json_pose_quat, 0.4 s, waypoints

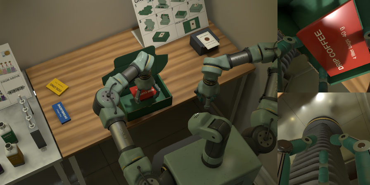R 368 -222 950, 0 0 -100, -87 -50 0, 28, tips 0 -22 147, 19 11 147, -19 11 147. L 561 -10 895, 0 0 -100, 100 -3 0, 97, tips 0 78 145, 39 -24 147, -39 -24 147. Base. Camera -363 394 2262, 56 -22 -80, -42 -90 -4
{"right": {"position": [0.368, -0.222, 0.950], "rotation": [0.000, 0.866, -0.501, -0.001], "gripper": 0.028, "thumb": [0.000, -0.022, 0.147], "index": [0.019, 0.011, 0.147], "middle": [-0.019, 0.011, 0.147]}, "left": {"position": [0.561, -0.010, 0.895], "rotation": [0.001, 0.719, 0.695, 0.001], "gripper": 0.097, "thumb": [0.000, 0.078, 0.145], "index": [0.039, -0.024, 0.147], "middle": [-0.039, -0.024, 0.147]}, "base": [0.000, 0.000, 0.000]}

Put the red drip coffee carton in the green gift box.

{"right": {"position": [0.368, -0.221, 0.950], "rotation": [0.001, 0.866, -0.501, -0.001], "thumb": [0.000, -0.021, 0.147]}, "left": {"position": [0.561, -0.015, 0.836], "rotation": [0.001, 0.719, 0.695, 0.002], "gripper": 0.082, "thumb": [0.000, 0.070, 0.148], "index": [0.037, -0.018, 0.146], "middle": [-0.037, -0.018, 0.146]}, "base": [0.000, 0.000, 0.001]}
